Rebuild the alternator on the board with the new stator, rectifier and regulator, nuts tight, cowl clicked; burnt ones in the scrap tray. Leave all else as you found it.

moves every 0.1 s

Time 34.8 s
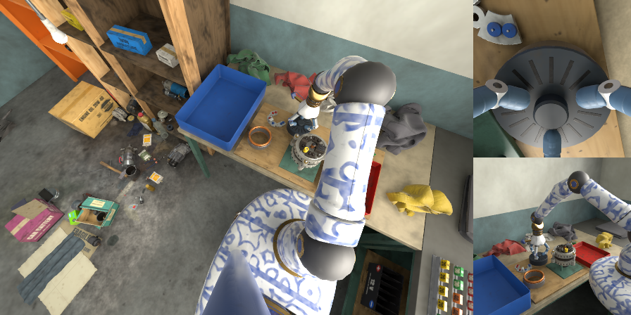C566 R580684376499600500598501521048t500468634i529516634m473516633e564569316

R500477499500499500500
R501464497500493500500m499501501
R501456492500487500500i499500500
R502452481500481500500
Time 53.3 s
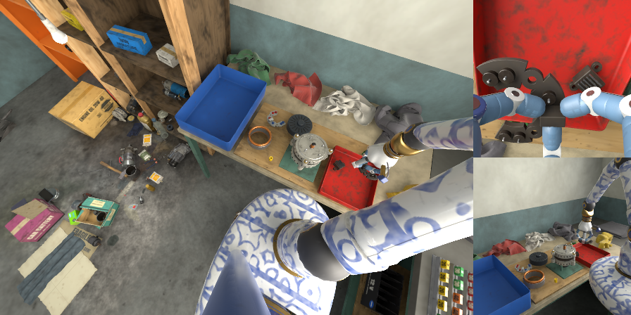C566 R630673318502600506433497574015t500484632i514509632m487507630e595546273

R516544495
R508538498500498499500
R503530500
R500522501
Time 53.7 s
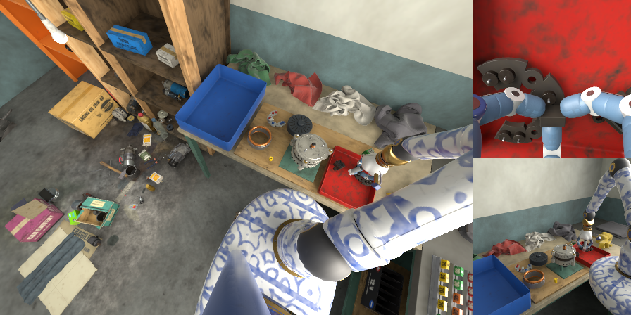C566 R634688317502600506431497573015t500484632i514509632m487507630e605556278

R499513500t500504497i494496496m505498498
Rt500499500i499500500m501500500
Ri501500500m499500500
Rt500498500i502501500m498501500
Rt500498500i502502500m498501500
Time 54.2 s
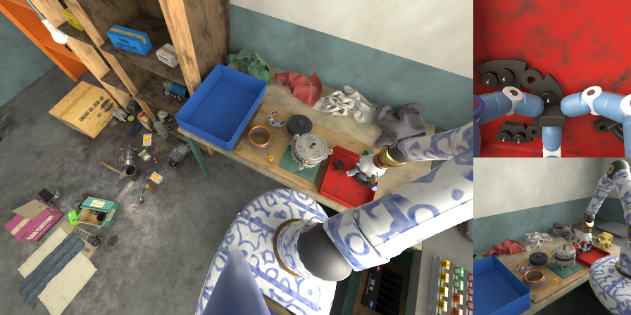C566 R634690317502600506431497573018t500482632i516509632m486508631e606558279

Rt500497500i502502500m498501500
Rt500495500i504502500m495503501
Rm494504501
Ri502501501m494503502
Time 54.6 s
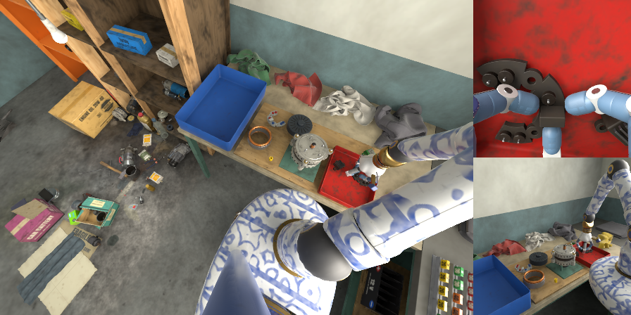C566 R634690317502600506431497573027t500478632i519511632m482510631e606558279

Rm495503502
hold
R500499500m497502502
hold
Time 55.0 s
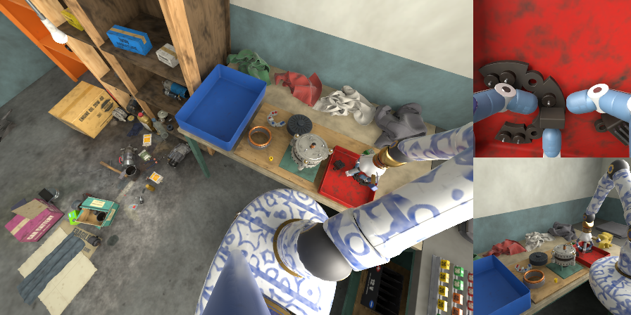C566 R634690317502600506431497573031t500477632i520512633m479512632e606558279

R500499500m499501502
hold
hold
Rm500500501
R500494500500501500500t500504501i497498500m505497500
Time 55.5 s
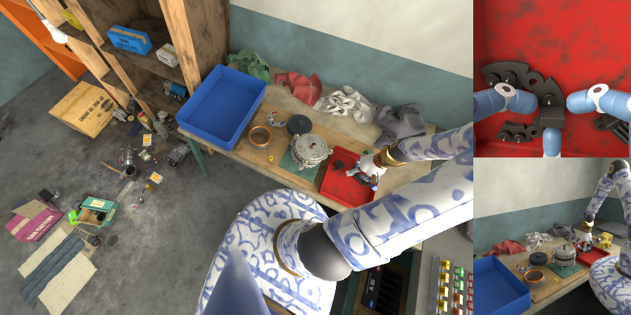C566 R634689317502600506431497573032t500477632i520512633m478513633e606558279

R500482500500502500500t500502499i496498498m504498498
R499469500500510501500t500506497i491495495m509495494
R497458500500522501500t500509495i487493492m512493491
R491455501500535502500t500498501i501500501m499500501
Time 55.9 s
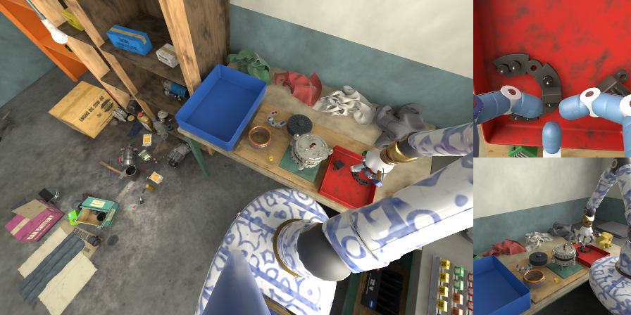C566 R633677317503600506444497583014t500483629i511507628m487508628e599550276

R484457501500544503500t500500501i500500501m501499501
R476464501500548503500t500496503i507504505m495503505
R469471501500550503500m497502503
R463479501501551503500
